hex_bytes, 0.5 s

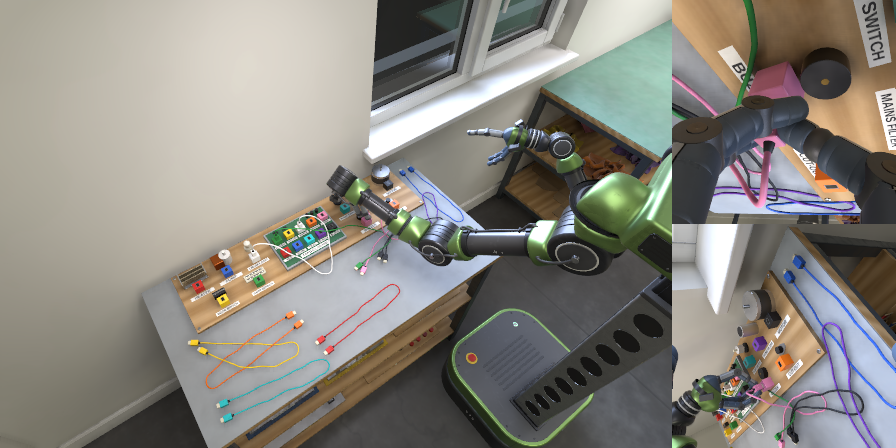R 481 970 1064, -70 62 36, 63 77 -10, 126, tips 0 -75 145, 12 74 146, -12 74 146. L 82 1136 915, 36 93 -10, -4 12 99, 0, tips 0 4 140, 12 5 141, -12 -18 148. Base. Camera 1995, -1 79 61, 100 2 0

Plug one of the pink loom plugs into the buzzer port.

8008008008008008000008008008008008008008008008008377E580071666888DFFF800800800800800800800800800800800800
